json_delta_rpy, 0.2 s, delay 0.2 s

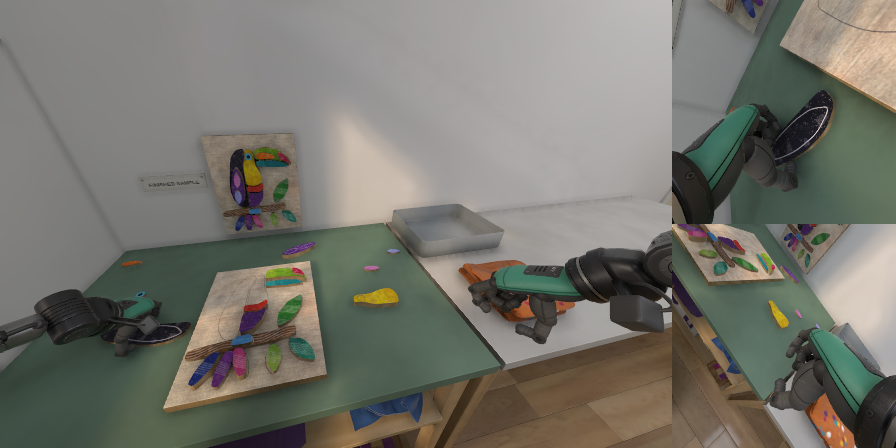R 435 -270 949, 0 0 -100, 77 64 0, 23, tips 17 21 107, 16 73 107, 6 43 74, -10 41 66, -21 39 59. L 488 477 803, -3 26 -96, -100 -8 1, 35, tips 15 -12 111, 15 -82 112, 6 -44 74, -10 -40 66, -21 -39 59. Base. Camera 168 4 1287, 87 4 -48, 4 -100 -1

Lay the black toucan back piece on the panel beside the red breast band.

{}
